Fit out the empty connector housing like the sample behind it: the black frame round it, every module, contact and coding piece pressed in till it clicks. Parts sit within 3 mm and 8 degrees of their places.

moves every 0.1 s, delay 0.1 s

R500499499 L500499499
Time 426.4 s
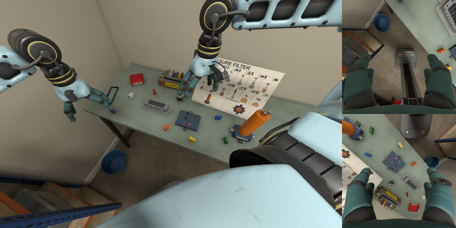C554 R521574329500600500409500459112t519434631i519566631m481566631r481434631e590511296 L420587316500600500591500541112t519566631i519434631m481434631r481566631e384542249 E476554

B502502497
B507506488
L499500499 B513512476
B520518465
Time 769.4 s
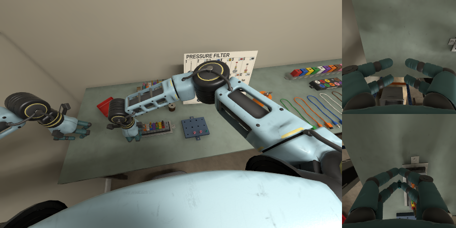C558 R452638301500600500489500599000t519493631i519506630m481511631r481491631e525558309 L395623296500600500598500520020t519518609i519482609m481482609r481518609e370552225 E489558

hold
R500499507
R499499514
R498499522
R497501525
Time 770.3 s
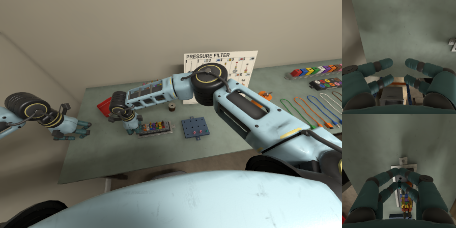C558 R451639310500600500489500599000t519493631i519506630m481511631r481491631e524559309 L395623296500600500598500520020t519518609i519482609m481482609r481518609e370552225 E489558

hold
hold
hold
hold
R501500500
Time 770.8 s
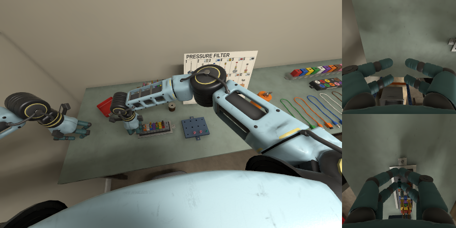C558 R450640311500600500489500599000t519493631i519506630m481511631r481491631e523560308 L395623296500600500598500520020t519518609i519482609m481482609r481518609e370552225 E489558

R501501500
R501502499
R501502499
R501502499
R501503499
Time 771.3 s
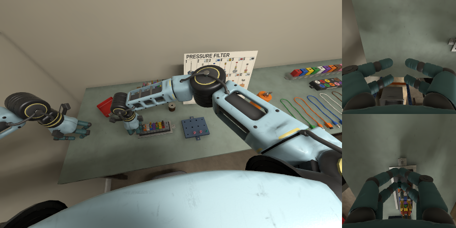C558 R450641311500600500489500599000t519493631i519506630m481511631r481491631e523561308 L395623296500600500598500520020t519518609i519482609m481482609r481518609e370552225 E489558

R501504499
R502505499
hold
hold
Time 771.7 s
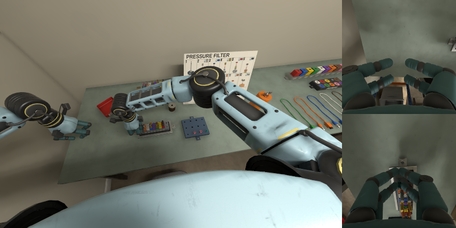C558 R450642311500600500489500599000t519493631i519506630m481510631r481491631e523561308 L395623296500600500598500520020t519518609i519482609m481482609r481518609e370552226 E489558

R501502500
hold
hold
hold
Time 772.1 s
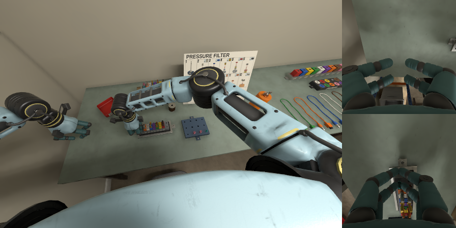C558 R450642311500600500489500599000t519493631i519506630m481510631r481491631e523561308 L395623296500600500598500520020t519518609i519482609m481482609r481518609e370552226 E489558

hold
R501504499
R501505499
R501507500
R502508500
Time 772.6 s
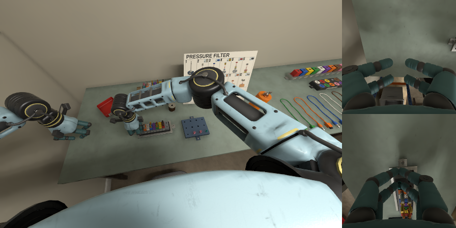C558 R450643311500600500489500599000t519493631i519506630m481510630r481492631e522562308 L395623296500600500598500520020t519518609i519482609m481482609r481518609e369552226 E489558

R502509500
R502509500
R501507500
hold
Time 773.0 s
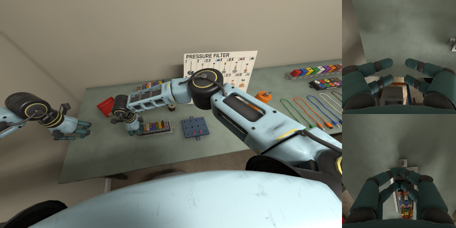C558 R450644311500600500489500599000t519493631i519506630m481510630r481492631e522563308 L395623296500600500598500520020t519518609i519482609m481482609r481518609e369552226 E489558

hold
hold
R501502500
R501498500
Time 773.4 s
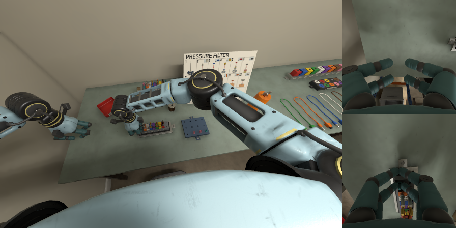C558 R450644311501600500489500599000t519493631i519506630m481510630r481492631e522563308 L395623296500600500598500520020t519518609i519482609m481482609r481518609e369552226 E489558

R501497500t500499500i500500499m500497500r500502499
Rt500495500i500505500m500502500r500498499
Rt500493501i500508501m500504501r500495500
Rt500494500m500505500r500495500
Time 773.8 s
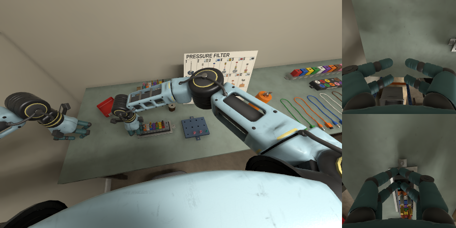C558 R450644311500600500489500599002t519490631i519509630m481511631r481489631e523562307 L395623296500600500598500520020t519518609i519482609m481482609r481518609e370552225 E489558

Rt500496500r500495500
Ri500503500m500502500r500498500
hold
Ri500501500
hold
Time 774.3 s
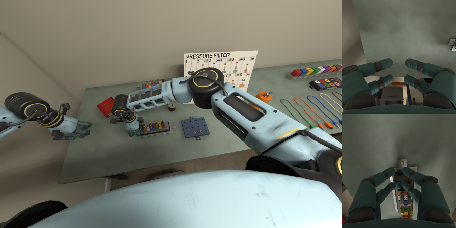C558 R450643311500600500489500599014t519485631i519515631m481515631r481485631e523562308 L395623296500600500598500520020t519518609i519482609m481482609r481518609e370552225 E489558

hold
R502485499t500498500i500502500m500502500r500498500
R503469499
R508450499
R517442499500501500500
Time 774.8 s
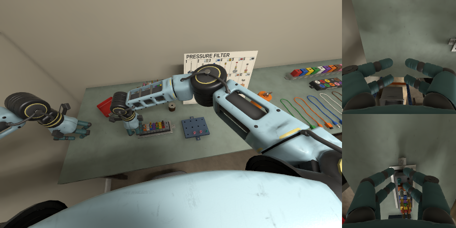C558 R451636311500600500489500599018t519483631i519517631m481517631r481483631e525558309 L395623296500600500598500520020t519518609i519482609m481482609r481518609e370552225 E489558

R538452498499505500500
R559469499499508499500
R575485499499512499500
R583494500500514499500
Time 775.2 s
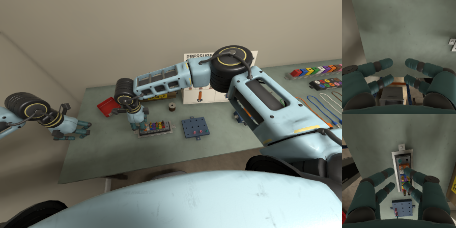C558 R463624311500600500494500600018t519483631i519517631m481517631r481483631e535551314 L395623296500600500598500520020t519518609i519482609m481482609r481518609e370552225 E489558

R585499499500516499500e576487503
R585500499499517499500e578489496 Le500499502
R585501498499517499500e579492488
R584504498499517499500e579495481 Le500496502
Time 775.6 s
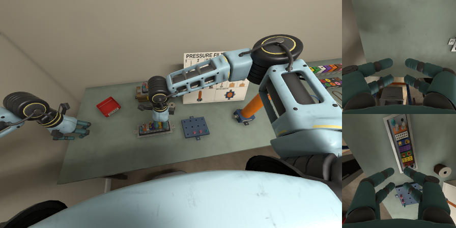C558 R492623312499600501514499599018t519483631i519517631m481517631r481483631e566545315 L395622296500600500598500520020t519518609i519482609m481482609r481518609e369552225 E489558

R583513498499515499500
R578522498499513499500
R564533498499510499500
R547540497
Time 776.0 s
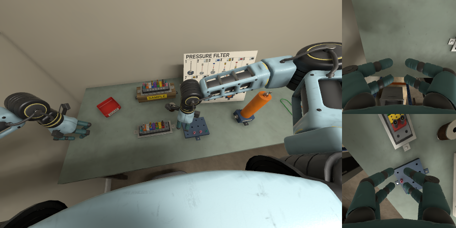C558 R516629312499600500529500596018t519483631i519517631m481517631r481483631e588547307 L394623296500600500598500520020t519518609i519482609m481482609r481518609e369552225 E489558

R529539498500504499500
R515532498
R507520499
R503510499
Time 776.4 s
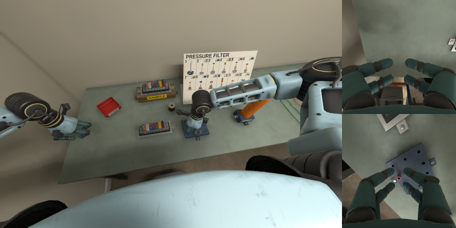C558 R523639312500600500532500595018t519483631i519517631m481517631r481483631e593551304 L395623296500600500598500520020t519518609i519482609m481482609r481518609e369552225 E489558

hold
hold
hold
R500506499
R500511499
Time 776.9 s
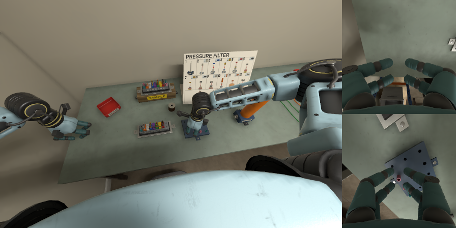C558 R524641312500600500532500595018t519483631i519517631m481517631r481483631e593552304 L395623296500600500598500520020t519518609i519482609m481482609r481518609e369552225 E489558

R500515499
R501515499
R501513499
R501510499
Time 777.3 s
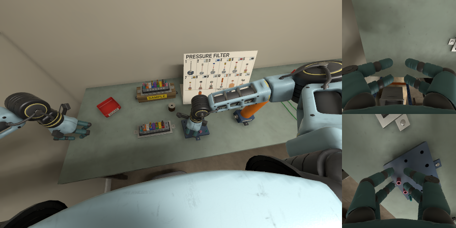C558 R524645312500600500532500595018t519483631i519517631m481517631r481483631e591554305 L395623296500600500598500520020t519518609i519482609m481482609r481518609e369552225 E489558

R501506499
R500504499t500504500i500495500m500495500r500505500
hold
Rt500504500i500495500r500505500
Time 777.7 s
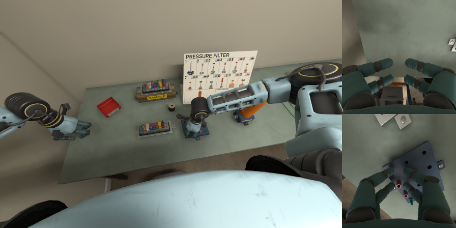C558 R524648312500600500532500595014t519485631i519515631m481515631r481485631e591556305 L395623296500600500598500520020t519518609i519482609m481482609r481518609e369552225 E489558

Rt500505500i500495500m500495500r500505500
Ri500495500m500495500r500502500
Rt500505500i500495500m500501500r500500499
Rt500505500i500495500m500501499r500500499
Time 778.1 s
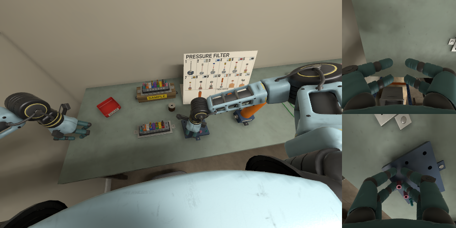C558 R524648312500600500532500595003t519490631i519509631m481512632r481487632e591556305 L395623296500600500598500520020t519518609i519482609m481482609r481518609e369552225 E489558

Rt500505500i500495500
Rt500501500i500498499m500496499r500503499
Rt500503498i500493496m500490497r500508497
R501499499t500501498i500496497m500493498r500506498
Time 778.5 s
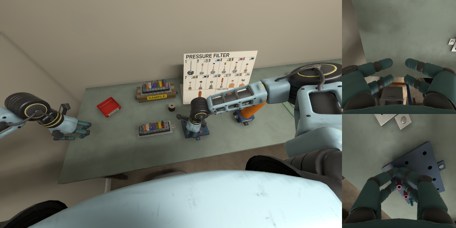C558 R524648312500600500532500595000t519493631i519507631m481512631r481487631e591556305 L395623296500600500598500520020t519518609i519482609m481482609r481518609e369552225 E489558

R501496499
R501493499
R501488499i500497499e501491500
R501483499
